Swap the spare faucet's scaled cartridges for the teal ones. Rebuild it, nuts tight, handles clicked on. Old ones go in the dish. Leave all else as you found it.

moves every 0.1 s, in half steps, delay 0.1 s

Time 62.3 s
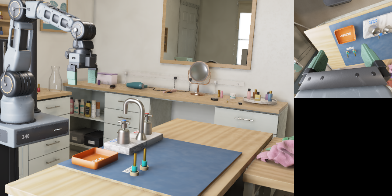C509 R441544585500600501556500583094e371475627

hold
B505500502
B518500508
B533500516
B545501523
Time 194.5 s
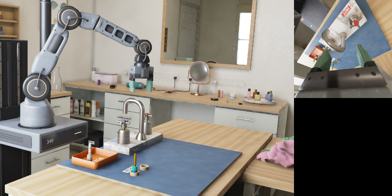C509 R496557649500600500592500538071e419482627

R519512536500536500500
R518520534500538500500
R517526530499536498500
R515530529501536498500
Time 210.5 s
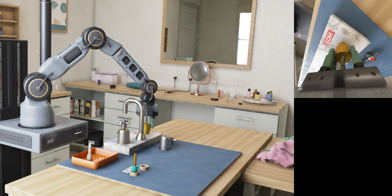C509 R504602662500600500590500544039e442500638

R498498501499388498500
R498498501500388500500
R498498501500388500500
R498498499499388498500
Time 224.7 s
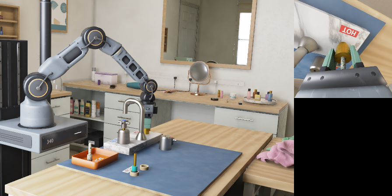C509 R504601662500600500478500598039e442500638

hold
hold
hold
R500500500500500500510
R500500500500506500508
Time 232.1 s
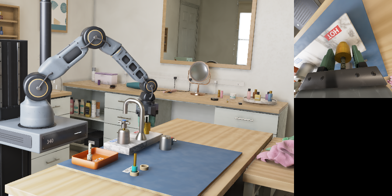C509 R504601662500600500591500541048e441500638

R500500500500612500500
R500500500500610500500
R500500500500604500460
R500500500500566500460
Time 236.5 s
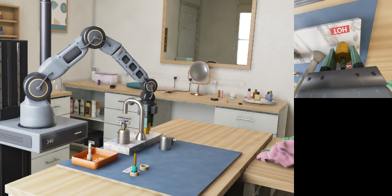C509 R504601662500600500527500596038e441500638

R500500500498396501500
R500500500500432500500
hold
hold
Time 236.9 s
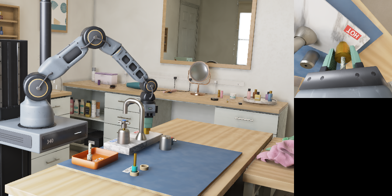C509 R504601662500600500468500595038e441500638

hold
R500500500500500500510
R500500500500506500509
R500500500500544500500
R500500500500588500500
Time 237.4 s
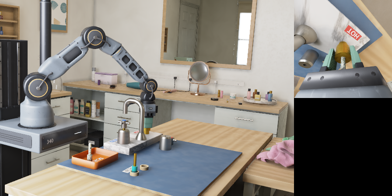C509 R504601662500600500473500596038e441500638

R499500498500608500500
R501500496500612500500
R499500498500612500500
R500500500500612500500
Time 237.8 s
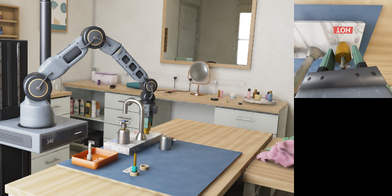C509 R504601662500600500550500587047e441500638

R500498500500610500500
R500500500500612500500
R500500500502612499500
R500500500502612499500
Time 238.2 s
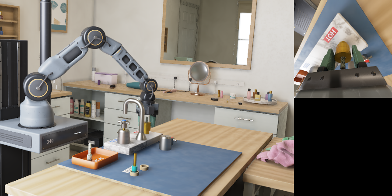C509 R504601662500600500598500522047e442500638

R500500500500612500500
R500500500500604500460
R500500500500566500460
R500498500500516500460
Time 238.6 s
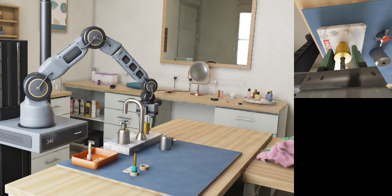C509 R504601662500600500585500447047e442500638

R500500500500458500460
R500500500500412500490
R500500500499392498490
R500500500500388500490
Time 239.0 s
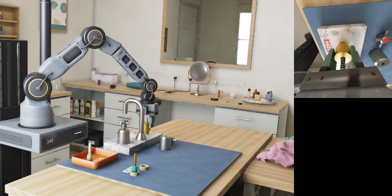C509 R504601662500600500598500483039e441500638

R500500500500386500500
R500500500500386500500
R500500500500390500500
R500500500499390498500
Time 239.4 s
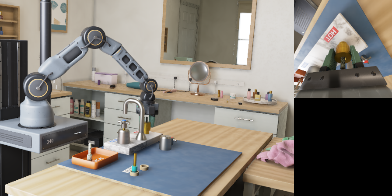C509 R504601662500600500579500562039e442500638

R500500500499388498500
R500500500498388501500
R500500500498388501500
R500498500500396500500
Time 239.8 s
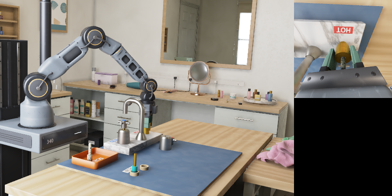C509 R504601662500600500507500600039e441500638

R499494498500434500500
R499492498500476500500
R500494500
hold
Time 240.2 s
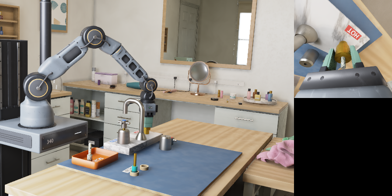C509 R504600662500600500468500595039e441499638

hold
hold
R500478500
R500454500
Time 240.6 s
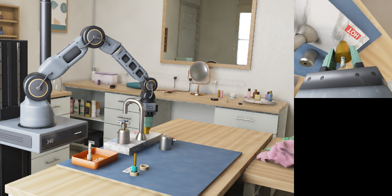C509 R504598662500600500468500595039e440498638

R500428500
R499414498
R502406493
R508410483
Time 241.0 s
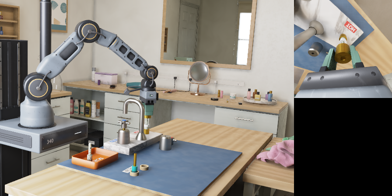C509 R504581662500600500468500595039e434492635

R519420459
R529434433
R536460410
R541486398
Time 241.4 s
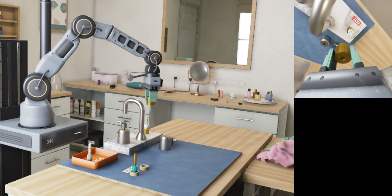C509 R509567649500600501468499595039e432489629

R541512397498500501500
R535528398
R525548405
R513568415
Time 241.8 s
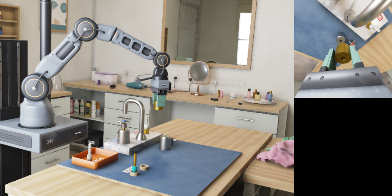C509 R517572627500600500468500595039e438493621

R501588431
R493598446
R488598458
R486598467
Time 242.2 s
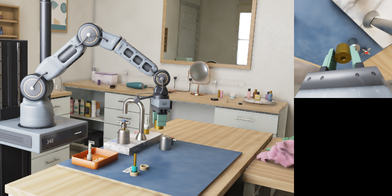C509 R516592614500600500468500595039e444499616

R489596476
R494586485
R498564492
R499542498500500500515
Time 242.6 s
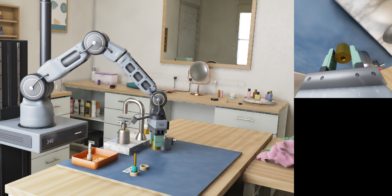C509 R515611611499600500468500595039e451507614

R498520501
hold
hold
hold
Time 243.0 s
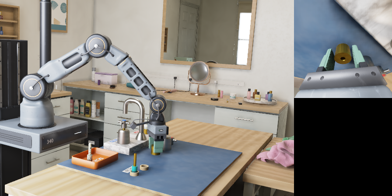C509 R515614611499600500468500595054e452508614

hold
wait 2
R502482499
R502460499
R501436502
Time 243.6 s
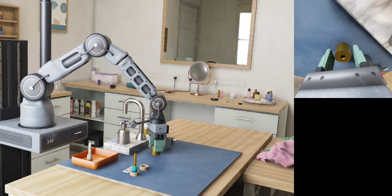C509 R515609611500600500468500595054e450506614

R499420504500502500484
R499408511500504500500
R497406520500506500500
R498404530500506500500
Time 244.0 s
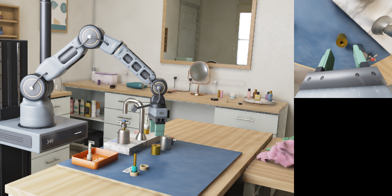C509 R515591613500600500471500596046e443497616

R497406540500504500500
R496410551500504500500
R493416560500506500500
R488428574500506500500
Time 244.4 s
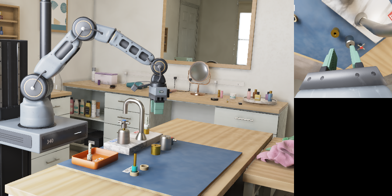C509 R513571624500600500475500597038e435490620

R485442584500504500500
R481460591501504502500
R477478598502506501500
R474502597502506499500
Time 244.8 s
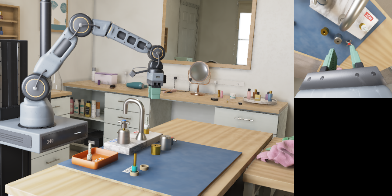C509 R509562643500600500478500598038e430488627

R476524590500504500500
R479548573500504500500
R485566554500504500500
R489578534502504499500
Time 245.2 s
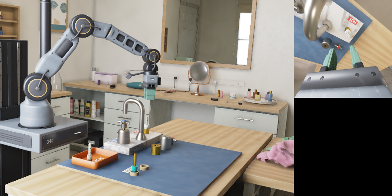C509 R505571659500600499482501598038e431489633

R494582521502504499500
R496568509
R499548502500502500500
R500524500
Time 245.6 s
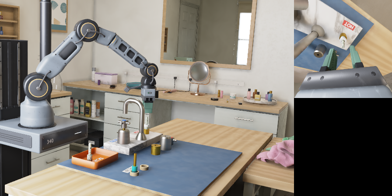C509 R504585662500600500484500599038e435493636

hold
hold
hold
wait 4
R500516500
